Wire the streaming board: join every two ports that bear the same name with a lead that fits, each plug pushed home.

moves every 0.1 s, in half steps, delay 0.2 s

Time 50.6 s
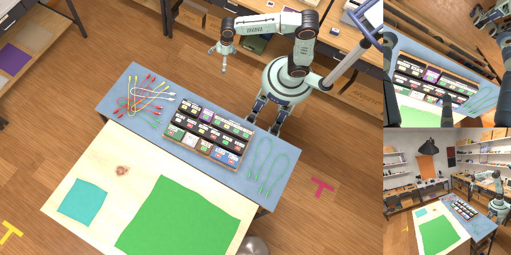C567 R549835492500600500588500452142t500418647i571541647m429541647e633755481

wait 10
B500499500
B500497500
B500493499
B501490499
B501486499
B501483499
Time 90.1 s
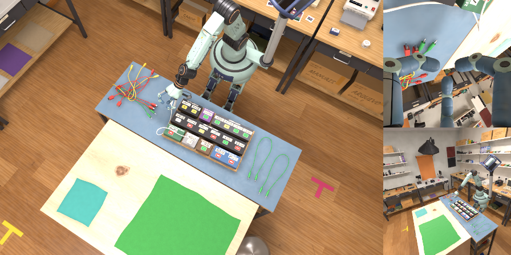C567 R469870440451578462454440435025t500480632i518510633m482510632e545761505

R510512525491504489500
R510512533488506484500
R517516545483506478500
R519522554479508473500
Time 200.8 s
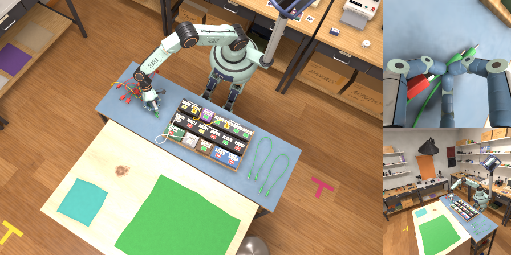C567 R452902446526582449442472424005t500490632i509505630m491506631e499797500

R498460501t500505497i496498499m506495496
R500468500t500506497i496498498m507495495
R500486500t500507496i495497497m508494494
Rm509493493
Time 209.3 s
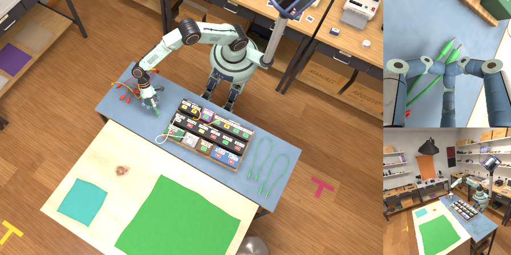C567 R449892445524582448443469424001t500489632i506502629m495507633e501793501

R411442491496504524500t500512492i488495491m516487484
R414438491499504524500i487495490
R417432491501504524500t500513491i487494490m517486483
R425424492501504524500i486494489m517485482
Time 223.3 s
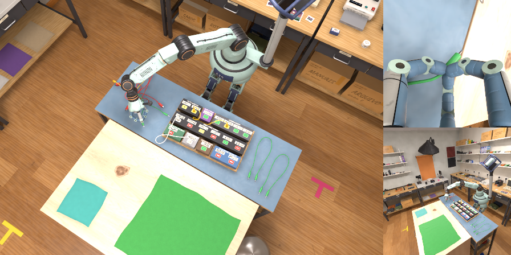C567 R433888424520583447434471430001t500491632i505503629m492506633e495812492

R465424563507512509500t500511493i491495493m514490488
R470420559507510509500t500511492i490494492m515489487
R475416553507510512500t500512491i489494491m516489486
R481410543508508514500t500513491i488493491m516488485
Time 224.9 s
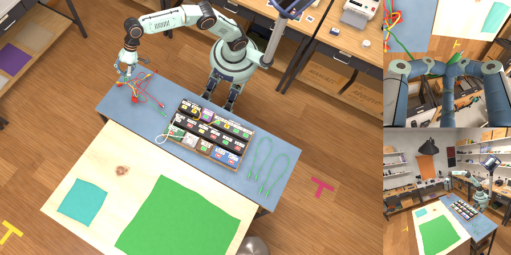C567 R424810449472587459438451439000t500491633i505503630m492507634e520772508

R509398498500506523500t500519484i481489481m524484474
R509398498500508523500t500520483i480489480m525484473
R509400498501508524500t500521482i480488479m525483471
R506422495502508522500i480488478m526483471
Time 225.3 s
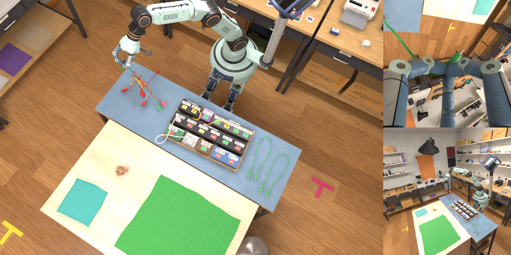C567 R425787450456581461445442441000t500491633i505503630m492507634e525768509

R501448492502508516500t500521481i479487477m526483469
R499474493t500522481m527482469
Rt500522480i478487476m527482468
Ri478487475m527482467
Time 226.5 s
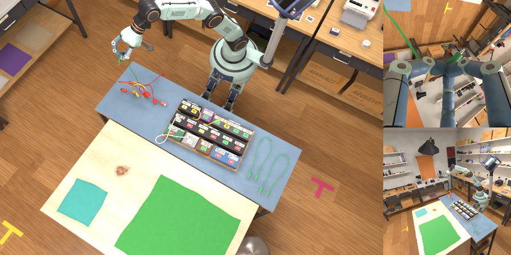C567 R426769449442574465450434443000t500492633i504503630m493507634e527768507

hold
hold
Rt500523478
hold
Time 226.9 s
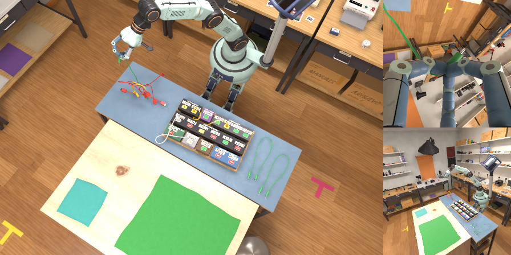C567 R426769449442574465450434443000t500492633i504503630m493507634e527768507

hold
hold
R478500492496502508500
R456502483491502517500
R448504479490502520500
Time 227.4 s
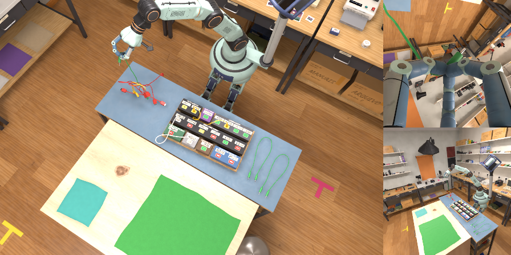C567 R426769449442574465450434443000t500492633i504503630m493507634e527768507

R451518480492502516500
R469608486504502492500
R488668494510502474500
R499508498497500502500
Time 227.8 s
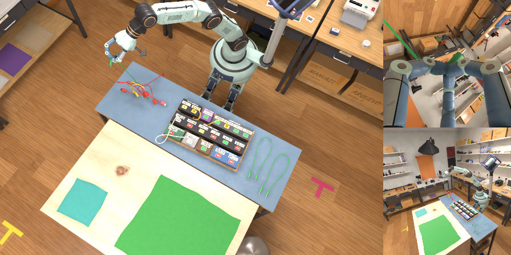C567 R416771445433564462458426448000t500492633i504503630m493507634e525769506

R503332500483500536500t500523478
R509426505494500515500
R501594502509500483500
R491504495498500501500
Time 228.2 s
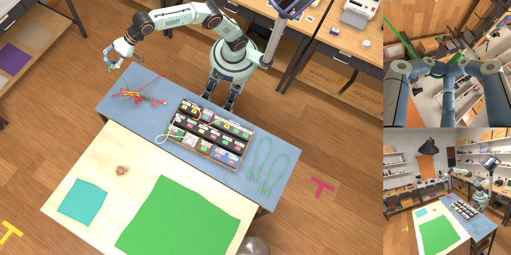C567 R414772444431561461460423450000t500492633i504503630m493507634e527768507

R499338498482500535500
R512428506492500516500
R505594503509500483500
R492504496500500503500
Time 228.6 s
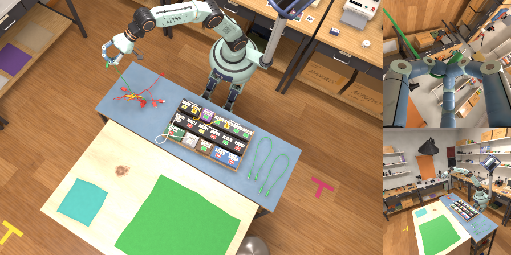C567 R414765443427556459465419453000t500492634i505503630m493507634e528767507

R496336498483500536500i476486473
R509426505491500515500
R505596503508500481500
R492512496498500501500
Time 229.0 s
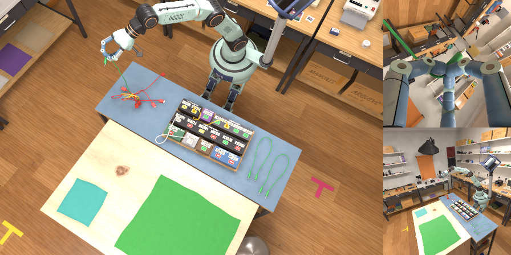C567 R414757443424549458471416455000t500492634i505503630m493507635e529766508

R496324498481500540500m528481464
R511316504481500540500t500524478
R508424504
hold
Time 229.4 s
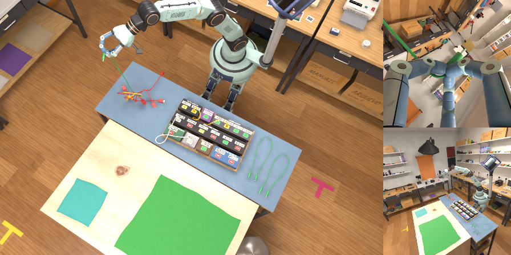C567 R414749443420542456477412459000t500492634i505503630m493507635e530766508

R495502497m528480464
Ri476485472
hold
hold
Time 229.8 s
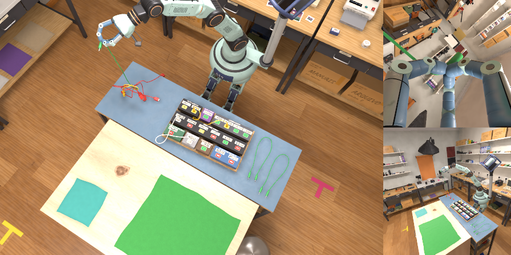C567 R414739444418534454483409462000t500492634i505503630m493507635e529767508

hold
hold
hold
hold
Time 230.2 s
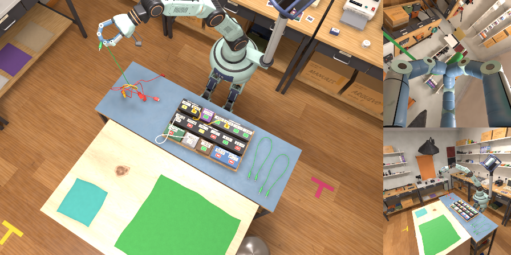C567 R415739444418534454484409462000t500492634i505503631m493507635e529767508

hold
hold
hold
hold
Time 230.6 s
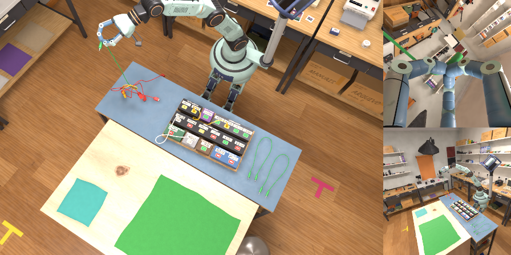C567 R415739444418534454484409462000t500492634i505503631m493507635e529767508

hold
hold
hold
hold
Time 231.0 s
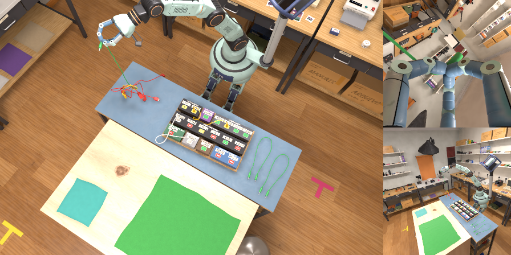C567 R415739444418534454484409462000t500492634i505503631m493507635e529767508

hold
hold
hold
hold
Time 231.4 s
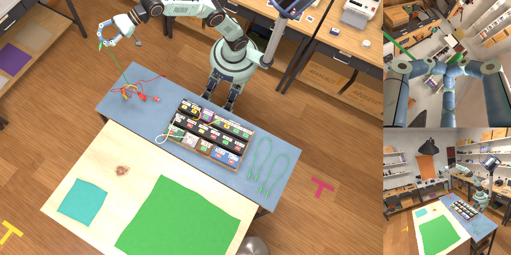C567 R415739444418534454484409462000t500492634i505503631m493507635e529767508

hold
hold
hold
hold
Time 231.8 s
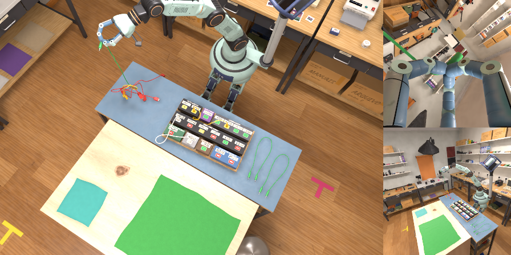C567 R415739444418534454484409462000t500492634i505503631m493507635e529767508

hold
hold
hold
hold
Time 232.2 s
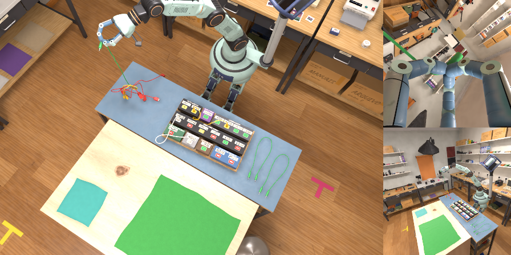C567 R415739444418534454484409462000t500492634i505503631m493507635e529767508

hold
hold
hold
hold
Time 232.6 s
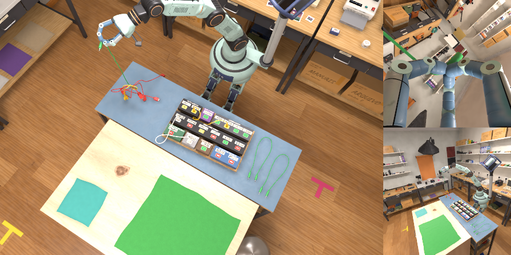C567 R415739444418534454484409462000t500492634i505503631m493507635e529767508

hold
hold
hold
hold
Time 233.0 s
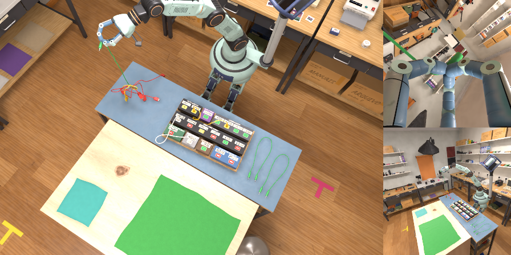C567 R415739444418534454484409462000t500492634i505503631m493507635e529767508

hold
hold
hold
hold
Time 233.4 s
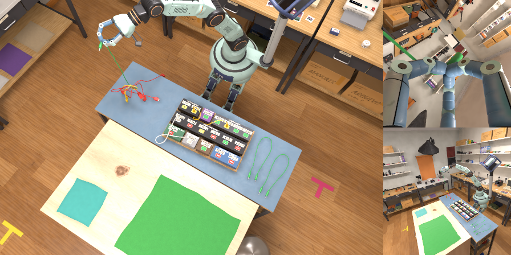C567 R415739444418534454484409462000t500492634i505503631m493507635e529767508

hold
hold
hold
hold
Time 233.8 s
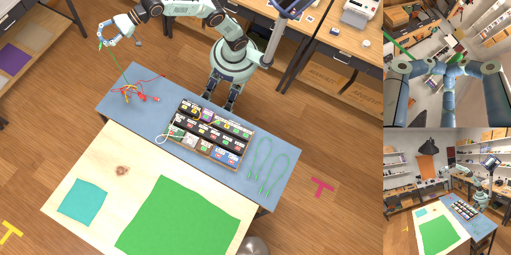C567 R415739444418534454484409462000t500492634i505503631m493507635e529767508

hold
hold
hold
hold
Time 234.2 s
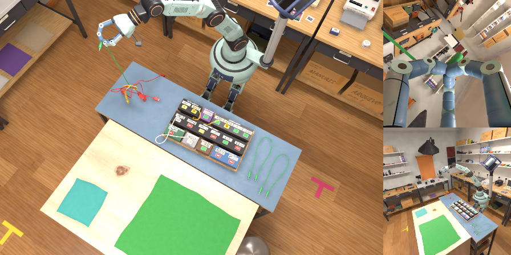C567 R415739444418534454484409462000t500492634i505503631m493507635e529767508

R497618500511500476500
R497698500519500460500
R500546500504500492500
R501336502483500536500
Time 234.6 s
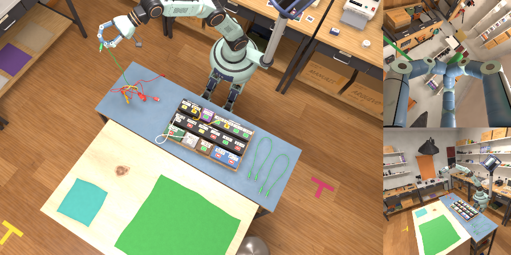C567 R414749444420541456478412459000t500492634i505503631m493507635e530765508

R507372505487500528500t500524477
R503572500507500487500
R496618495511500476500
R499460498493500511500
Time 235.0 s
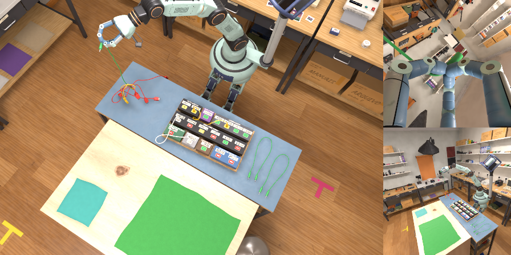C567 R415741444418534454484409462000t500492634i505503631m493507635e531765509

R502308503478500543500
R507322505481500540500
R501426502
R496484498m528480463
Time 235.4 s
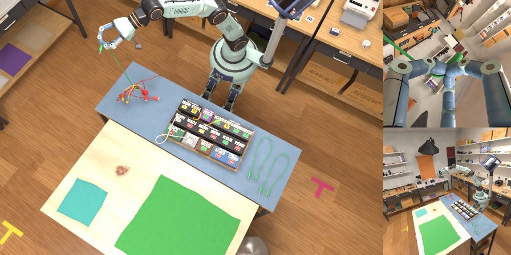C567 R415736444416528453488407465000t500492634i505503631m493507635e531765509

R499498498
hold
hold
hold
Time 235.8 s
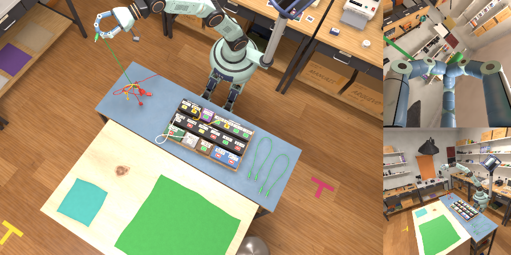C567 R415727444414520453495405468000t500492634i505503631m493507635e528767508

hold
hold
hold
hold
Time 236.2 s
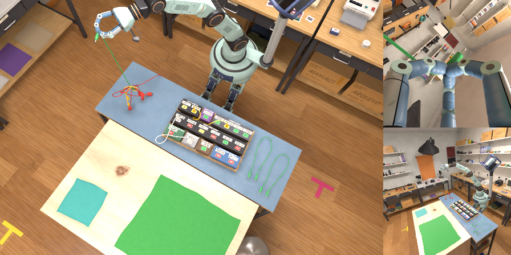C567 R415727444414520453496405468000t500492634i505503631m493507635e528767508

hold
hold
hold
hold
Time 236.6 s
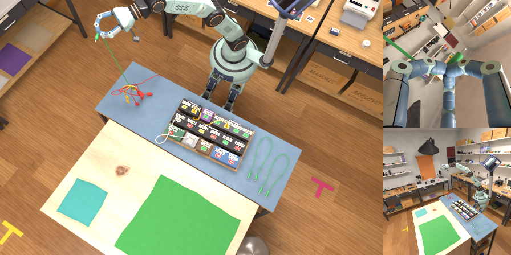C567 R415727444414520453496405468000t500492634i505503631m493507635e528767508

hold
hold
hold
hold
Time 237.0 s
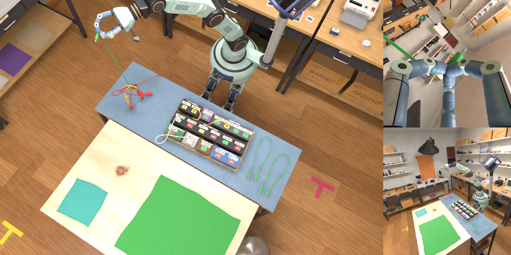C567 R415727444414520453496405468000t500492634i505503631m493507635e528767508

hold
hold
hold
hold
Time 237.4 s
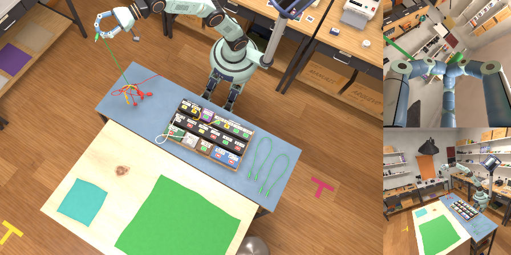C567 R415727444414520453496405468000t500492634i505503631m493507635e528767508

hold
hold
hold
hold
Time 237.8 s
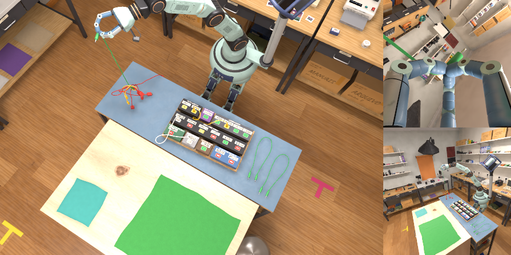C567 R415727444414520453496405468000t500492634i505503631m493507635e528767508

hold
hold
hold
hold
